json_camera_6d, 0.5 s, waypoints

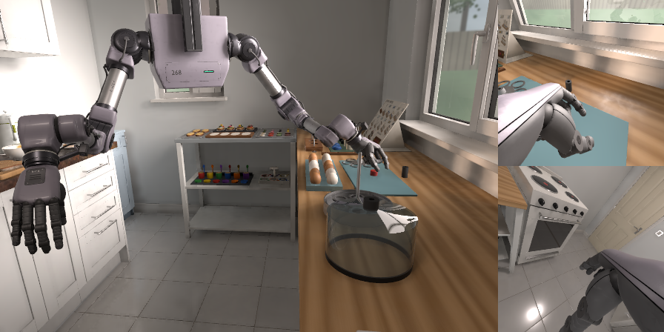R -397 136 640, 4 96 27, 37 24 -90, 96, tips 15 -12 123, 26 105 124, 5 106 125, -16 106 122, -40 102 103. L 507 5 1188, 32 91 -27, -79 10 -60, 23, tips 15 -20 125, 23 -73 126, 5 -44 74, -11 -40 66, -27 -37 60. Base. Camera 1276, -4 -96 -27
{"right": {"position": [-0.397, 0.136, 0.640], "rotation": [0.926, -0.135, 0.352, 0.375, 0.239, -0.896], "gripper": 0.096, "thumb": [0.015, -0.012, 0.123], "index": [0.026, 0.105, 0.124], "middle": [0.005, 0.106, 0.125], "ring": [-0.016, 0.106, 0.122], "little": [-0.040, 0.102, 0.103]}, "left": {"position": [0.507, 0.005, 1.188], "rotation": [0.519, -0.404, -0.753, -0.794, 0.100, -0.600], "gripper": 0.023, "thumb": [0.015, -0.020, 0.125], "index": [0.023, -0.073, 0.126], "middle": [0.005, -0.044, 0.074], "ring": [-0.011, -0.040, 0.066], "little": [-0.027, -0.037, 0.060]}, "base": [0.000, 0.000, 0.000]}

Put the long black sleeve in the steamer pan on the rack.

{"right": {"position": [-0.397, 0.136, 0.640], "rotation": [0.926, -0.133, 0.352, 0.375, 0.239, -0.896], "gripper": 0.096, "thumb": [0.015, -0.012, 0.123], "index": [0.026, 0.105, 0.124], "middle": [0.005, 0.106, 0.125], "ring": [-0.016, 0.106, 0.122], "little": [-0.040, 0.102, 0.103]}, "left": {"position": [0.647, -0.013, 1.308], "rotation": [0.665, -0.446, -0.600, -0.598, 0.163, -0.784], "gripper": 0.023, "thumb": [0.015, -0.020, 0.125], "index": [0.023, -0.073, 0.126], "middle": [0.005, -0.044, 0.075], "ring": [-0.011, -0.040, 0.066], "little": [-0.027, -0.038, 0.060]}, "base": [0.000, 0.000, 0.000]}
